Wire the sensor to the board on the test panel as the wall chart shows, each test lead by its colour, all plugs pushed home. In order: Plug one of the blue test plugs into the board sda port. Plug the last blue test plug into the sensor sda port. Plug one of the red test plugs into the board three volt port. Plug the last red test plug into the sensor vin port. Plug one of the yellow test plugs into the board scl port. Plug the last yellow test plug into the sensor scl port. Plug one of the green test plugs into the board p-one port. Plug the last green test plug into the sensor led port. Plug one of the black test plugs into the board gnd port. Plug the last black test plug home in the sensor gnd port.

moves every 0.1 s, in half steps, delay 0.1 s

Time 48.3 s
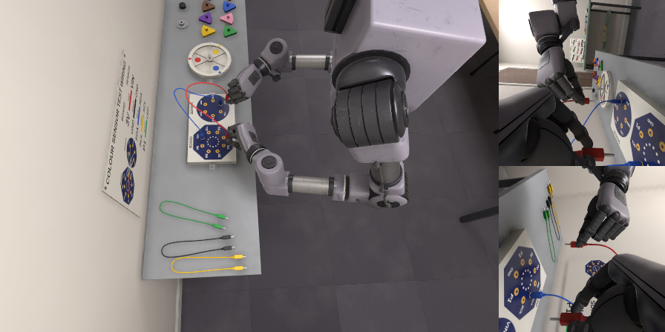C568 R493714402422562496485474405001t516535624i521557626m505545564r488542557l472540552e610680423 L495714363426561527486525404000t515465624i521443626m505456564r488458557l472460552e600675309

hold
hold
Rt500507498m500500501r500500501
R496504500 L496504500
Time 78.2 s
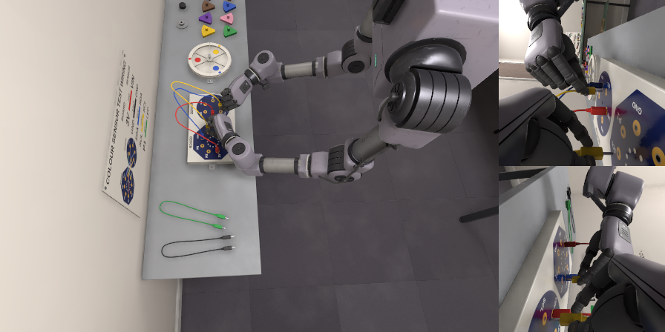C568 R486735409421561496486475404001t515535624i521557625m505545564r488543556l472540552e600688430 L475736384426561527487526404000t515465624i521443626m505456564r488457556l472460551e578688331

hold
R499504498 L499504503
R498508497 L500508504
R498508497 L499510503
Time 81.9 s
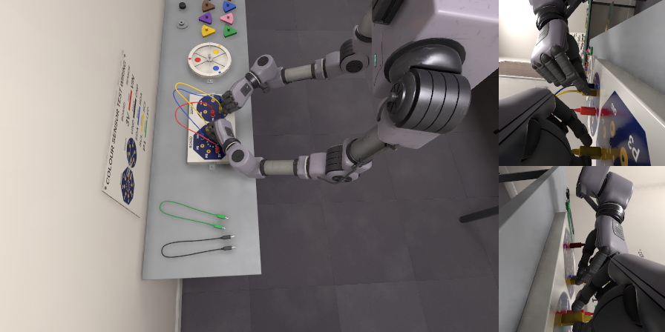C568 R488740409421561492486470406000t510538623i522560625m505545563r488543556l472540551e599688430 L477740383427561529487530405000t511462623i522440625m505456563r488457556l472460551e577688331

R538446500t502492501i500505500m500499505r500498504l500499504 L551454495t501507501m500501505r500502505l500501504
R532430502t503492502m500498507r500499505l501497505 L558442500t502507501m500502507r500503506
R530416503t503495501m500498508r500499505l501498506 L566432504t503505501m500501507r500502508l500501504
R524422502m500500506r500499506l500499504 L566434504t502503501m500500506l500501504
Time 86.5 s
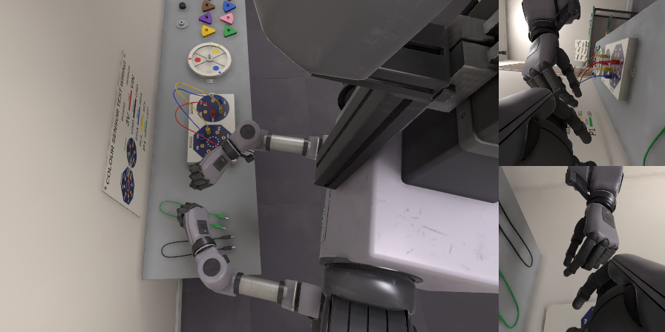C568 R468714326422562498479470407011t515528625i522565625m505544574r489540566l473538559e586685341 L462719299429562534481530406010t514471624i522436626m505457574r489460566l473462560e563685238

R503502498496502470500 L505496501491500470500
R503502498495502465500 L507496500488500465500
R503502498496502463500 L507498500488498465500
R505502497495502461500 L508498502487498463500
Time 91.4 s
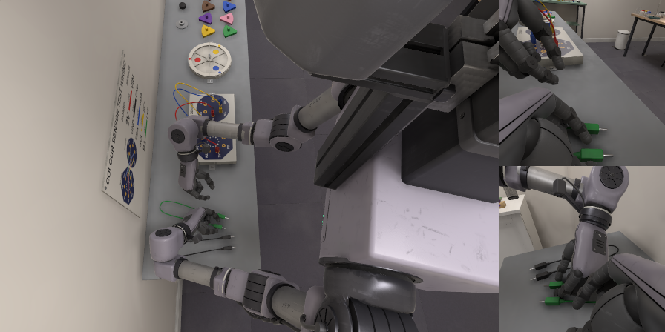C568 R478737323558579480451515414011t515528625i522565625m505544574r489540566l473538559e537683352 L484750297561579489501486401009t515471624i522436626m505457574r489460566l473462560e519685246

R500508500 Lt500496500i500506500
R500508500 Lt500496500i500506500
R500508500 Lt500496500i499506500
R502508499 Lt500499500i500503499
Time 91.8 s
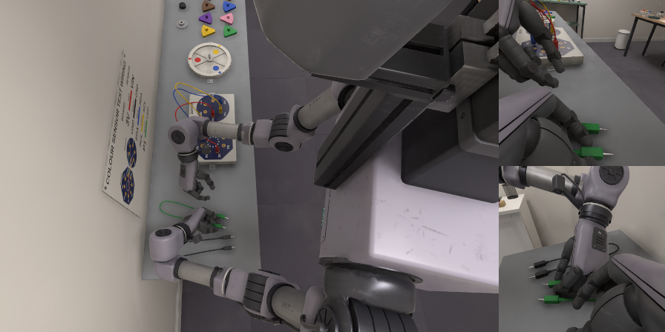C568 R478738323558579480451515414011t515528625i522565625m505544574r489540566l473538559e536683352 L484750297561579489501485401002t515466624i521442626m505457574r489460566l473462560e519685246

R502506499 L502500499t501494498i500508497m500500499r500500499l500500499
R502504499 L502496499t501488496i499513494m500500497r500500497l500500497
R499502498 L501488497t501487495i499513494
L498480489t501492498i499508497m500500497r500500497
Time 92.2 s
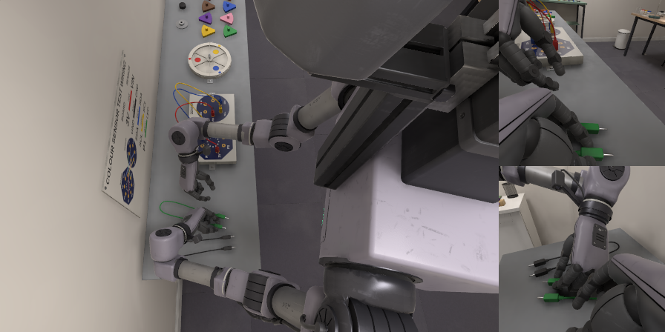C568 R478740323558579480451515414011t515528625i522565625m505544574r489540566l473538559e536683352 L484750297561579489501485401000t515465624i521444626m505456573r489460565l473462559e520685245

R499500494 L494474475t503494498i500506498m500500497r500500497l500500498
R503502477500498500500 L493472453m500500497l500500498
R504504460 L490474438m500500497r500500497l500500498
R504506441 L492484444t502493498m500500497r500499497l500500498
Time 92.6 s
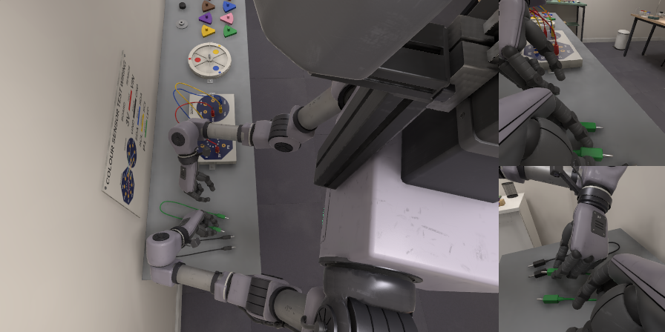C568 R478740321558579481452515414011t515528625i522565625m505544574r489540566l473538559e536683350 L483745292560579489502485401000t514465624i521444626m505456569r489460561l473462556e521685242

R503506435502498499500 L494490466t501494499m500500497l500499498
R503504447 Lm500500497
R503502466 L500498496m500499498r500499499l500499499
R502500485 Lt502494498l500499499
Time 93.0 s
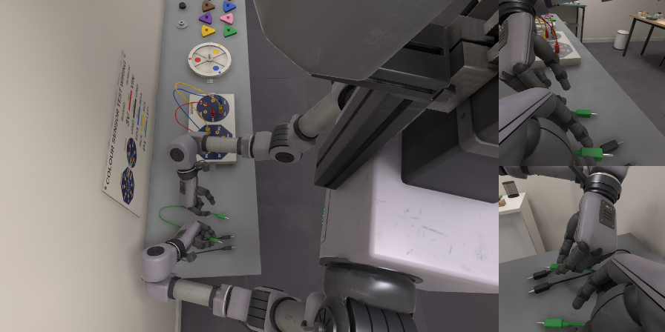C568 R479741309559579482453516413011t515528625i522565625m505544574r489540566l473538559e536683342 L482742284561579489502485401001t514466624i521444626m505456565r488459558l473462553e521686236

L501500502
hold
hold
R512510500
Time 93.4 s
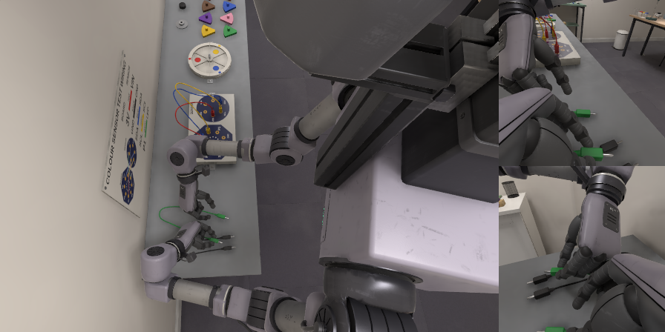C568 R479741307559579482453516413011t515528625i522565625m505544574r489540566l473538559e536683341 L482742284561579489501485401001t515466624i521444626m505455564r488458557l472461552e521686236

R524520497498502501500
R533530496498504501500
R533534496500506500500
R523532495500504500500
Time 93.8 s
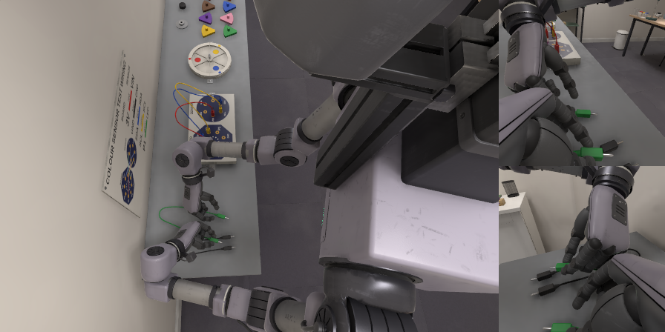C568 R483744307559579481451515414011t515528625i522565625m505544574r489540566l473538559e540685341 L482742284561579489501485401001t515466624i521444626m505455564r488458557l472461552e521686236

R512526497
R503518498
R500512500
hold
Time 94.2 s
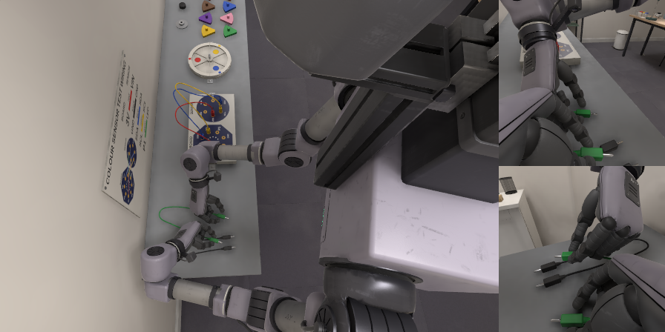C568 R486750306558579480450515415011t515528625i522565625m505544574r489540566l473538559e543685340 L482742284561579489501485401001t515466624i521444626m505455564r488458557l472461552e521686236

hold
hold
Rt500505500i500498501 L500498500
Rt500506500i500497501 L500494500
Rt500506499i500496500 L500492500
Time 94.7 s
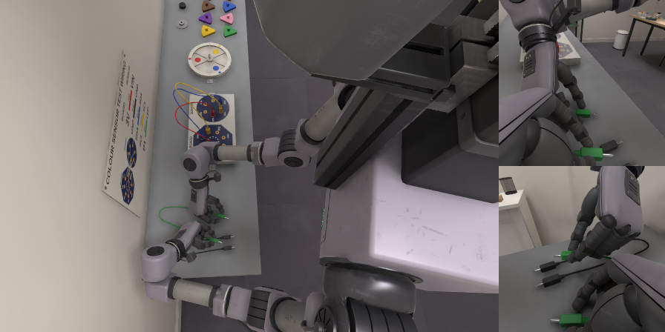C568 R486750306558579479450514415008t515530625i522563626m505544574r489540566l473538559e543685341 L482742284561579489501485401001t515466624i521444626m505455564r488458557l472461552e521686236

Rt500506500i500494500 L500492500
Rt500505500i500493500 L500492500
L500492500
Rt500503499i500495498 L501492502
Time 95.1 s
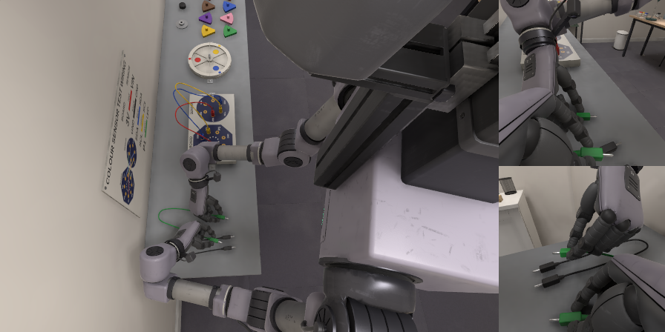C568 R486750305558579479450514415001t515536625i521559627m505544574r489540566l473538559e542685341 L482740284561579489501485401001t515466624i521444626m505455564r488458557l472461552e522686236

R504502502t500509497i499490496m500500498r500500498l500500499 L501490502
R504498502t501515494i499485493m500500497r500500497l500500497 L501480502
R503490501t501516494i498483493m500500497 L503464501501502502500
R500474500t502513495i499486494m500500497r500500497 L509442499504502507500
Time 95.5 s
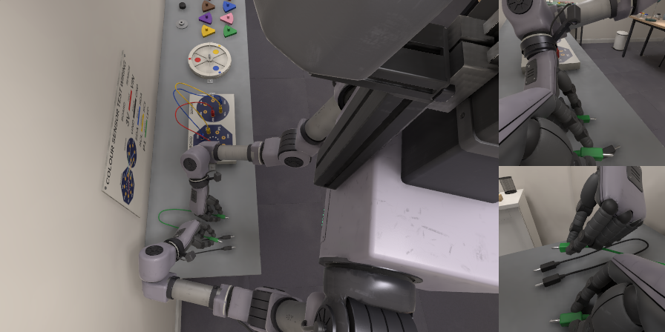C568 R486750306558579480450515415000t514537624i521557626m505544572r489540564l473538558e543685340 L482737284561579489501485401001t515466624i521444626m505455564r488458557l472461552e522686236

R500458500t503508498i499491497m500500497r500500497l500500498 L517420501508504514500
R508440502498496504500t504506498i499493497m500500497l500500498 L526412501512508523500t502492498i499508497r500499499
R515424505495492510500t504507498i499492497m500500497r500500497l500500498 L533414504516510530500t502490497i499509496m500500499l500499499
R525412510493488519500t503510497i499491497m500500497l500501498 L537434503519510531500t502489497i499511496
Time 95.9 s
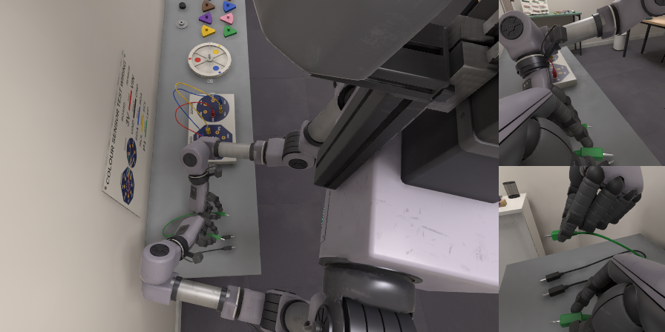C568 R487740306556580480451513414000t514536624i521557626m505544568r489540561l473538555e546686339 L485721284549587492499492400001t515465624i521444626m505455564r488458557l472461552e529687235

R533408513490484525500t503512496i499489496m500500497r500501497l500501498 L537456503519510531500t502487496i499512495
R539408514487480529500t503513495i499487495m500500497l500501498 L539476502519510531500t503486495i499513494r500500499
R540416516488480531500t503514495i499486494m500500497r500501498l500501498 L537492503519510531500t503485495i499515494
R539436518488480531500t503515495i499484494m500501498r500501498 L536500502518510534500t503490497i499510496m500499499l500500499
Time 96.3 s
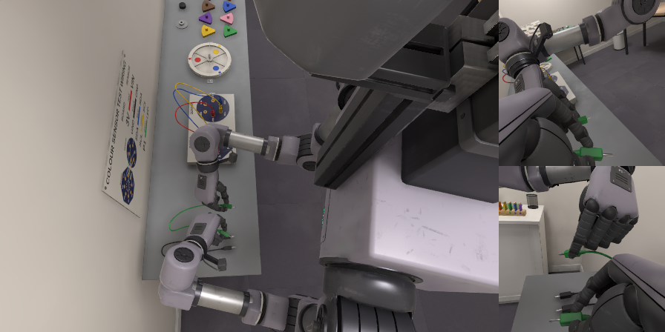C568 R493721309542588480460498408000t515537624i521557626m505544565r488541557l473539553e556688339 L492714285528596502492504400000t514465624i521444625m505455563r488457556l472460551e542688232

R538458517487478529500 L536500502518510534500t503495498i500506498
R541478517486478532500m500501499r500501499l500501499 L538500500518510534500t503495499m500500501r500500501l500501500
R540494516486480532500t504516495 L536500502520510532500l500500501
R541500517488480531500 L538502500520510532500
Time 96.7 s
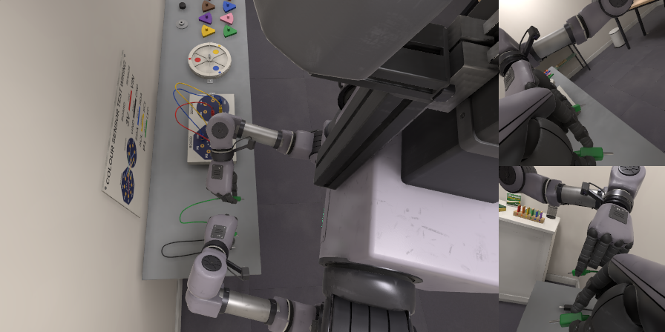C568 R500714312524594477476483405000t514537624i521557626m505545563r488542556l472540551e566688342 L499714286505599513483514402001t515466624i521444625m505455563r488457556l472460551e558686228

R538500517488478531500t504511497i499489496r500501500 L538502500518510534500
R538500517488480531500t503507498i499493497 L536502502518510534500
R539502518488480531500m500500501r500500501 L536502502518510534500
R541502517488480531500l500500501 L536502502518510534500t501492498
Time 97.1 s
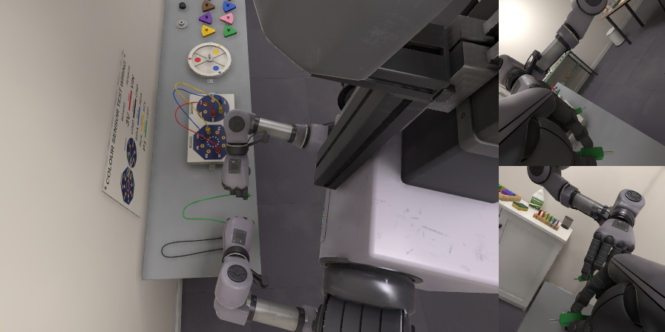C568 R508714315507595471495471404000t515536624i521558626m505545563r488543556l472540551e577687348 L505714287483595527472522407001t516466624i521444625m505455564r488457557l472460552e573681223

R538502517488480531500 L535502500518508534500t501493498
R538502517486480532500 L535504500519508535500
R538502517488480531500 L536504502518510534500
R538502517489480532500 L534504503518510534500
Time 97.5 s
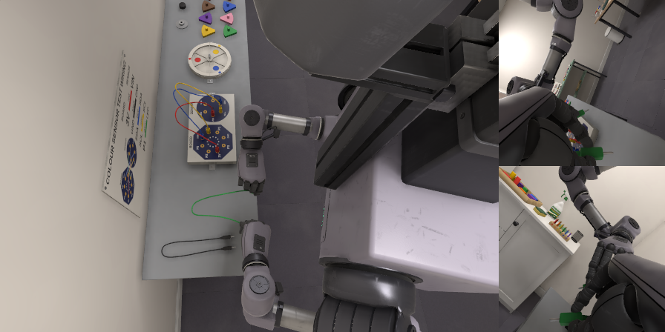C568 R515714318490592462516464408000t515536624i521558626m505545563r488543557l472540552e588684355 L512714287464584541460526412001t515466624i521444625m505455564r488457557l472460552e588673220

R539502518487480533500 L534504503518510534500
R539504518486480532500 L533504501517508532500
R537504519488480531500 L529504501515508528500
R536502518489480532500 L519504500511506522500
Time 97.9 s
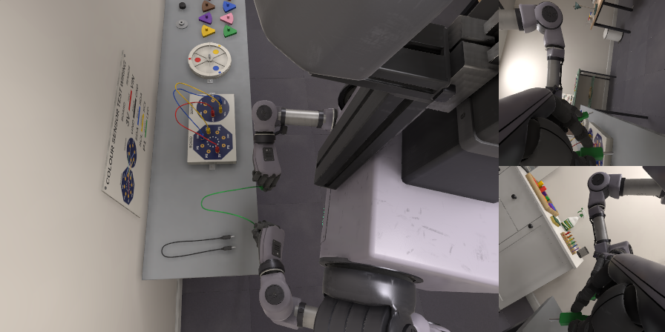C568 R523714321476585452537463415000t515536624i521558626m505545563r488543557l472540552e598679363 L518714288450568553449526418001t515466624i521444625m505455564r488457557l472460552e598665221

R538502517489480532500 L510502501506504513500
R536504518488480531500
R535504519488482531500
R534504517488482531500
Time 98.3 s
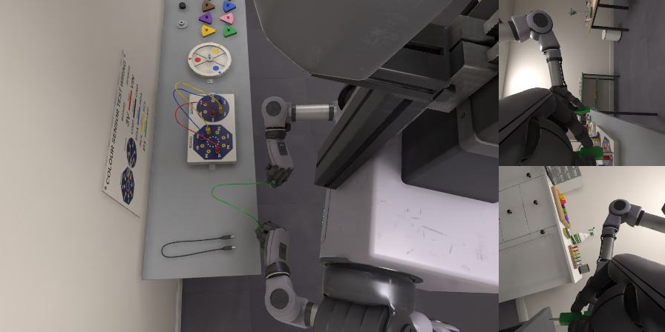C568 R530714325465574442556467424000t515536624i521558626m505545563r488543557l472540552e605673369 L520714288446562557445525421001t515466624i521444625m505455564r488457557l472460552e601663222

R534502514489482528500
R525502510492486521500
R514502508495492515500
R507502503
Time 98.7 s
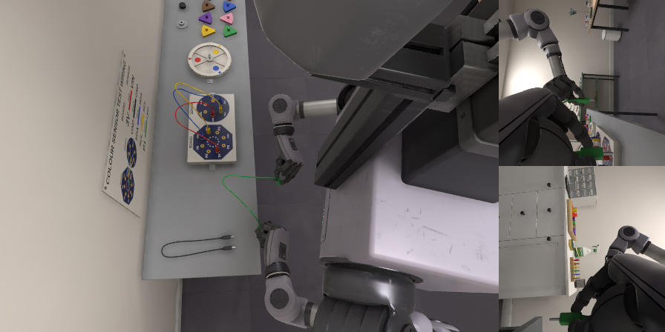C568 R536714327460562433570474433000t515536624i521558626m505545563r488543557l472540552e610669374 L520714288446562557445525421001t515466624i521444625m505455564r488457557l472460552e601663222

R503500501
R500500500500498500500
hold
hold
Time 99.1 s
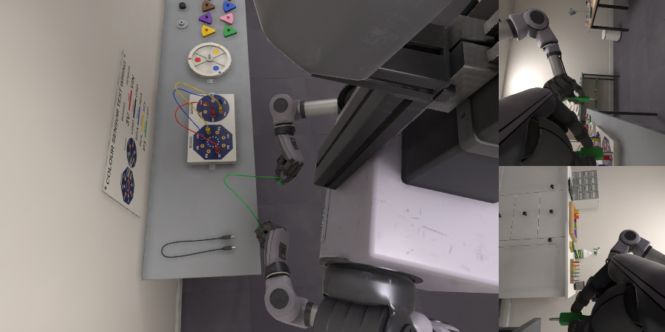C568 R536714327460561432571474435000t515536624i521558626m505545563r488543557l472540552e610668374 L520714288446562557445525420001t515466624i521444625m505455564r488457557l472460552e601663222

hold
hold
B500499500
B501495502
B503488506
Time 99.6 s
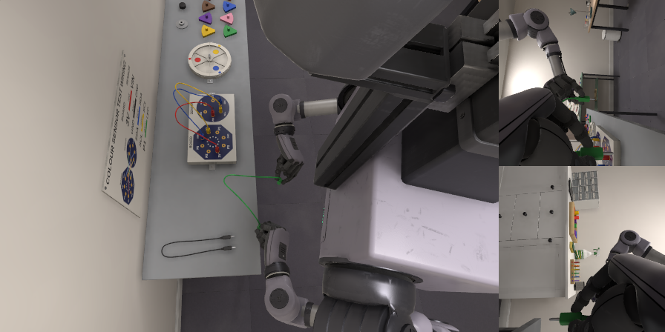C568 R536714327460561432571474435000t515536624i521558626m505545563r488543557l472540552e610668374 L520714288446562557445525420001t515466624i521444625m505455564r488457557l472460552e601663222

B505480512
B508471517
B510463521
B512455525
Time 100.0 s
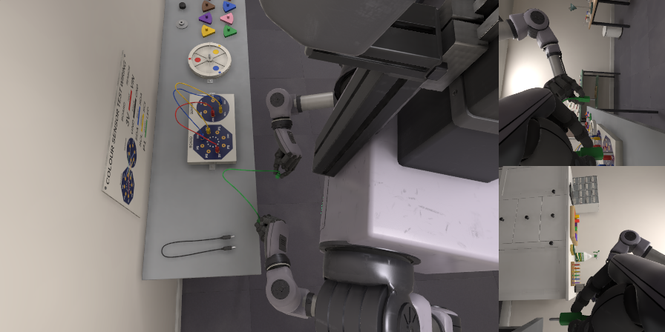C568 R535714334462561431573474437000t515536624i521558626m505545563r488543557l472540552e607668383 L520714294444562555447525419001t515466624i521444625m505455564r488457557l472460552e602663231

B513449528
B515443532
B517437535
Lt501493498i500505499 B518435537
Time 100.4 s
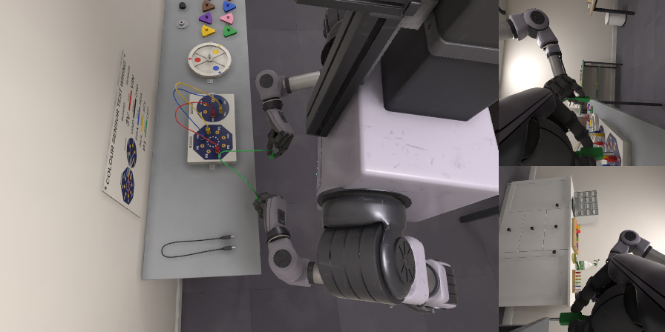C568 R530714353467561428578474443000t515536624i521558626m505545563r488543557l472540552e598668408 L518714312440562551454525415001t515466624i521444625m505455564r488457557l472460552e605663255

B519431539
B520430540
B520428541
Lt501494498i500507497 B520428540
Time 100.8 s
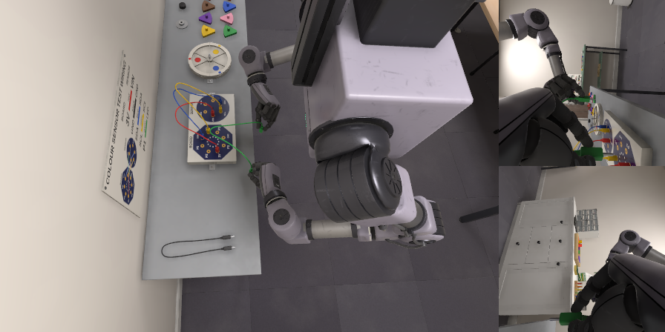C568 R520714378475561425584474452000t515536624i521558626m505545563r488543557l472540552e582668440 L513714336435562544463525410001t515465624i521443626m505455564r488457557l472460552e606663289

B520430539
B519433538
B518435537
B516440534
